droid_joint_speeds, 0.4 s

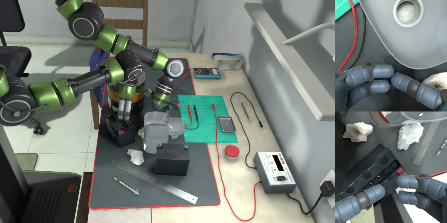R joints -36 14 82 22 -86 128, 448 57 122, -9 -27 -96, 2 -96 27, 14, tips 0 -16 130, 12 15 130, -12 15 130. L joints -2 31 38 34 -92 53, 579 144 28, 0 0 -100, -54 -84 0, 0, tips 0 9 130, 12 -5 130, -12 -8 131. Torso joints 724. Base. Camera 555 -709 862, 5 74 -67, 100 0 7

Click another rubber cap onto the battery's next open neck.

[0.20, 0.07, -0.15, 0.69, 0.04, -0.17, 0.88, 0.000, 0.000, 0.000, 0.000, 0.000, 0.000, 0.000, 0.000, 0.000, 0.14, -0.07, 0.29, 0.35, -0.20, 0.47, 1.00, 0.000, -0.004, -0.003, 0.000, 0.000, 0.000, 0.000, 0.004, -0.002, 0.000, 0.000, 0.000, 0.000]
